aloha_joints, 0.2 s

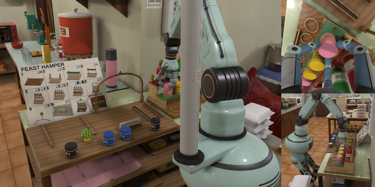R joints 21 30 100 4 42 -22, 462 -184 148, 1 0 -100, 100 -3 1, 47, tips 0 -32 146, 28 16 146, -26 15 147. Torso joints 282. Base. Camera -491 666 634, 75 -52 -40, -56 -83 3
[0.370, 0.515, 1.753, 0.070, 0.741, -0.390, 0.33, 0.000, -0.032, 0.146, 0.028, 0.016, 0.146, -0.026, 0.015, 0.147, 0.282, 0.000, 0.000, 0.000]

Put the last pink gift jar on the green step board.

[0.371, 0.507, 1.753, 0.069, 0.749, -0.389, 0.40, 0.000, -0.038, 0.146, 0.034, 0.019, 0.146, -0.033, 0.019, 0.147, 0.282, 0.000, 0.000, 0.000]
